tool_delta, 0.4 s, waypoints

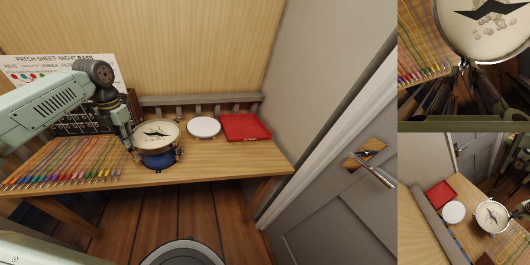R -281 346 378, 0 100 0, 96 0 -26, 20. Head -16 39. Camera 533, 0 63 78, 100 0 0

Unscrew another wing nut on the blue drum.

R504484500500500500480
